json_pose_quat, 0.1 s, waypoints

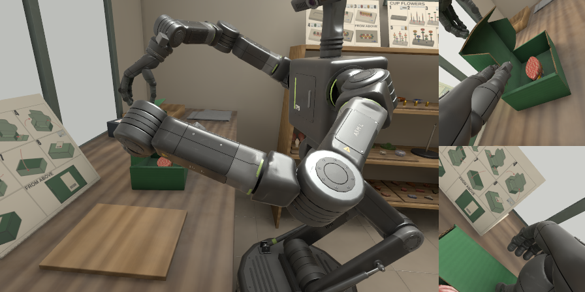R 619 -2 1027, -5 -1 -100, 100 8 -5, 50, tips 15 15 125, 21 79 125, 4 80 125, -12 80 122, -27 82 109. L 564 215 891, 7 -26 -96, -24 93 -27, 30, tips 55 -104 74, 27 -143 97, 4 -153 102, -17 -145 98, -40 -123 85. Base. Camera 454 761 1167, -10 -93 -35, -99 10 4
{"right": {"position": [0.619, -0.002, 1.027], "rotation": [0.016, -0.678, -0.734, 0.020], "gripper": 0.050, "thumb": [0.015, 0.015, 0.125], "index": [0.021, 0.079, 0.125], "middle": [0.004, 0.080, 0.125], "ring": [-0.012, 0.080, 0.122], "little": [-0.027, 0.082, 0.109]}, "left": {"position": [0.564, 0.215, 0.891], "rotation": [0.018, -0.126, 0.983, -0.136], "gripper": 0.030, "thumb": [0.055, -0.104, 0.074], "index": [0.027, -0.143, 0.097], "middle": [0.004, -0.153, 0.102], "ring": [-0.017, -0.145, 0.098], "little": [-0.040, -0.123, 0.085]}, "base": [0.000, 0.000, 0.000]}

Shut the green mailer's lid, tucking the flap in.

{"right": {"position": [0.608, -0.002, 0.999], "rotation": [0.017, -0.677, -0.735, 0.019], "gripper": 0.049, "middle": [0.004, 0.080, 0.126]}, "left": {"position": [0.560, 0.204, 0.889], "rotation": [0.018, -0.130, 0.982, -0.136], "gripper": 0.028, "thumb": [0.055, -0.104, 0.075], "ring": [-0.017, -0.144, 0.097]}, "base": [0.000, 0.000, 0.001]}
